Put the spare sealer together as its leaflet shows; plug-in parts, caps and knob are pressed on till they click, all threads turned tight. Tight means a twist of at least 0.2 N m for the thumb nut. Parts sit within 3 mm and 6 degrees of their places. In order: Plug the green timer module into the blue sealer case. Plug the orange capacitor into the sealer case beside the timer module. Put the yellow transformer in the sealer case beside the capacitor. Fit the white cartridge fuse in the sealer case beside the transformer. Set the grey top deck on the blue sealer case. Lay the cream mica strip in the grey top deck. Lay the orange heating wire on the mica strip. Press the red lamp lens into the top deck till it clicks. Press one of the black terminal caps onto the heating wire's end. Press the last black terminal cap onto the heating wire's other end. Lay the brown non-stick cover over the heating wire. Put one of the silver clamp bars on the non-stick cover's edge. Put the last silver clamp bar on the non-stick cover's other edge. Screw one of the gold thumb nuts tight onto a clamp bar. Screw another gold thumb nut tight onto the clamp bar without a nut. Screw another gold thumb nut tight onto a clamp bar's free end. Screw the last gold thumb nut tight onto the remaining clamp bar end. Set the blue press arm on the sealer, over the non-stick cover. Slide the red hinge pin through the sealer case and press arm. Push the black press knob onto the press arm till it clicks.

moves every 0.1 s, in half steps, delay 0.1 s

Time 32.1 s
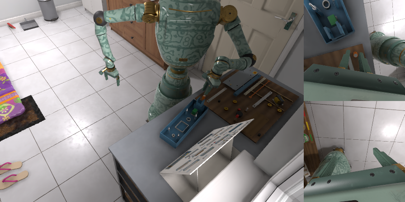C547 R431781563500600500417500555110e424654574 L593730490475597496478499598027e663694533

L511520515500502500500
L503506505
hold
hold
L498510499
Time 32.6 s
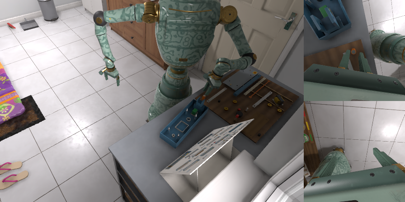C547 R431781563500600500417500555110e424654574 L595733491475597496479499598027e665695535

L498524499502500501500
L498538499
L501544498e487524523
L500538500
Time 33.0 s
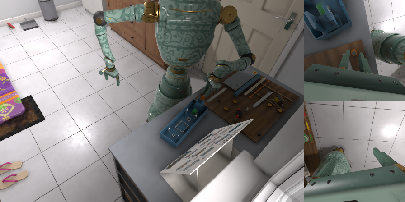C547 R431781563500600500417500555110e424654574 L594739491475597497479498598027e663699538

L500524500
L500510500
hold
hold
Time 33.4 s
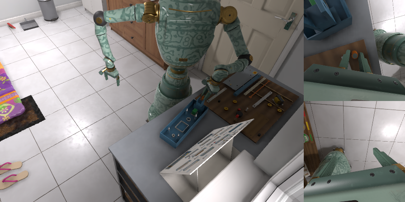C547 R431781563500600500417500555110e424654574 L594743491474597496479498598027e662700540

L500500503500500500473
hold
hold
L500498500
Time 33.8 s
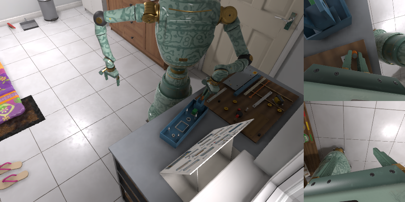C547 R431781563500600500417500555110e424654574 L594743491475597496479498598016e662700540

hold
hold
L500500500
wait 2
L500488500
L497476500
L485466496
L466460488500502500500
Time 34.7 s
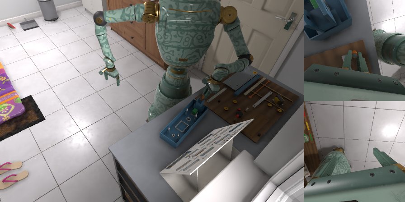C547 R431781563500600500417500555110e424654574 L594740491475597496479498598016e662699537

L438450475500504500500
L417446465500506500500
L411450450500506500500e416482426
L418458435499506502500
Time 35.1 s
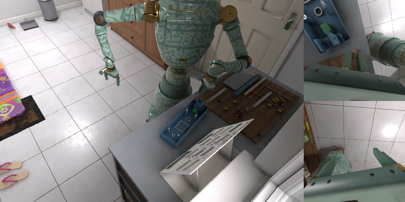C547 R431781563500600500417500555110e424654574 L579730485475597497482498598016e649695523

L443470412499506502500
L468482394497506500500
L488498386497506500500
L493514388497504500500
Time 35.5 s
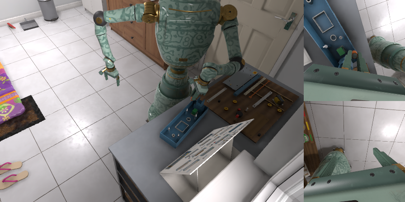C547 R431781563500600500417500555110e424654574 L569724465475597499487498599016e633688511

L490536409497502503500
L484554435496502502500
L485558464
L491548485
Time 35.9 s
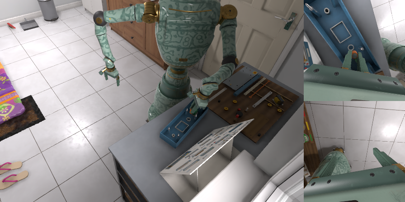C547 R431781563500600500417500555110e424654574 L566733447474596500490498599016e620683507

L498532496
L500514500
L502504501
hold
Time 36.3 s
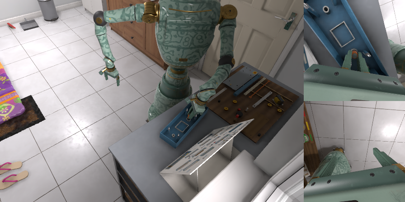C547 R431781563500600500417500555110e424654574 L565739446474596498490499599016e619684508

hold
L504504501
L506510502
L503510503
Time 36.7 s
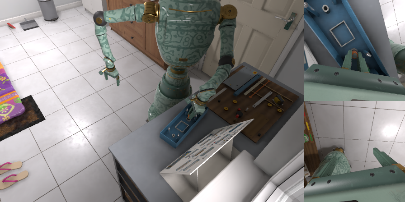C547 R431781563500600500417500555110e424654574 L565740446474596498490499599016e619685508

L502508501
L497508500
L496508499
L497506500
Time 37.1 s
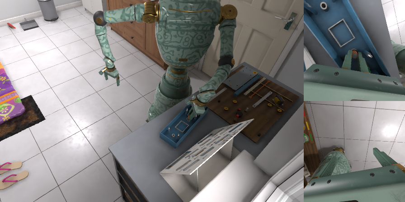C547 R431781563500600500417500555110e424654574 L565741446473596498490499599016e618685508

L502506501
L503504500
L503504500
hold
hold
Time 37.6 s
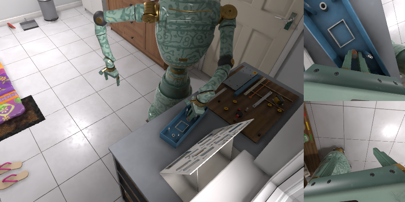C547 R431781563500600500417500555110e424654574 L565742446473596498490499599016e618685508

L503512500
L503520500500500497500
L503526500
L504528501
L504522501
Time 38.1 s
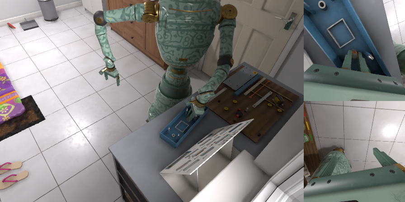C547 R431781563500600500417500555110e424654574 L565744446474596498490499599016e617685508

L504520501
L504514501
L504506501
L504500501
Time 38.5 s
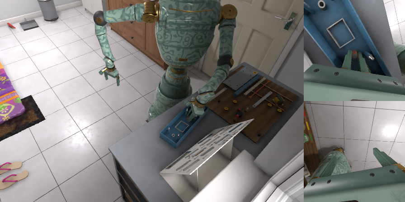C547 R431781563500600500417500555110e424655574 L565744446474596498490499599016e618686508

L503496500
L503494500
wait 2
L503498500500500500500
L502500501
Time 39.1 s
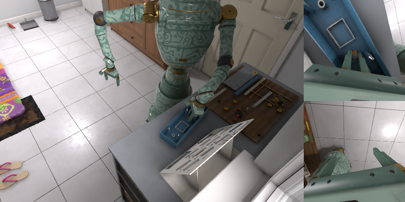C547 R431781563500600500417500555110e424654574 L565744446474597498490499599016e617685508

L502502501
L502502501500500500510
hold
hold
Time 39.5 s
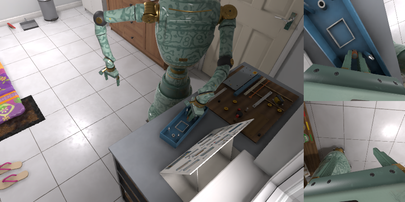C547 R431781563500600500417500555110e424654574 L565744447474597498490499599026e617686509

hold
L500496500
L500480500
L504462498
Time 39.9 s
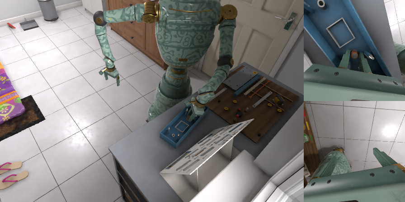C547 R431781563500600500417500555110e424654574 L565742446474597498490499599026e618685508

L517456496
L535458492501498498500
L568458499504492498500
L599460509504486498500
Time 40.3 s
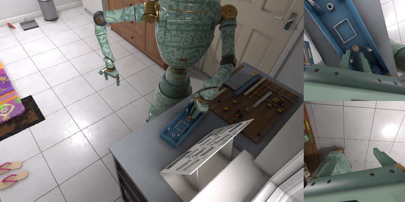C547 R431781563500600500417500555110e424654574 L573733445475597498487498599026e625684507

L617466521505478497500
L624474532508470496500
L626480536511464496500
L626486539512462495500
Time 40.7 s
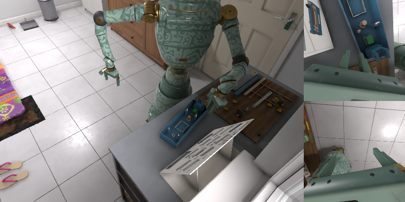C547 R431781563500600500417500555110e424654574 L598727451478597497467495594026e647686514

L625490540512458495500
L625492540511454493530e586488547
L626494542512450492500e580484550
L628496540512448492500e579478552
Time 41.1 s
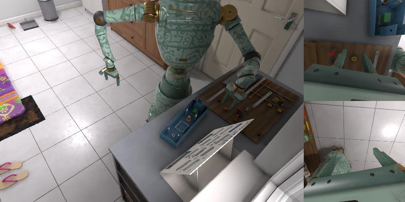C547 R431781563500600500417500555110e424654574 L625724460483599498437491577056e666683524

L629500541512448492500
L625502540509448492500
L625504540506446492500
L629506541506446492500
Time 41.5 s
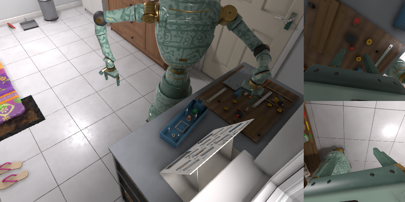C547 R431781563500600500417500555110e424654574 L653725469490600499411492545056e682677537

L626508539506450492500
L626508539506452492500e538472552
L624508538504456493500
L622510538504460493500
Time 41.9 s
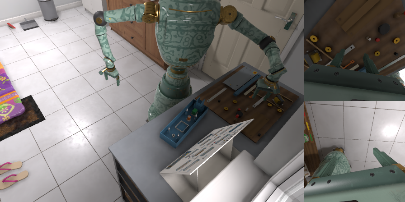C547 R432781563500600500417500555110e424654574 L679727477496600500401496511056e691670549

L624510538502464494500
L622508538501468496500
L620506537499478494500
L608506532501488496500
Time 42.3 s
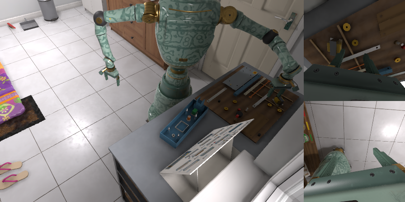C547 R432781563500600500417500555110e424654574 L706728485499600501401499488056e695664556

L581506525500494497500
L550508515
L525506508
hold
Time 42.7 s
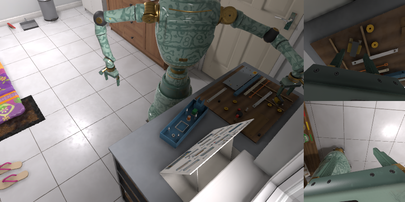C547 R432781563500600500417500555110e424654574 L719730489500600500401500485056e695664556

hold
hold
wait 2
L498500499
hold
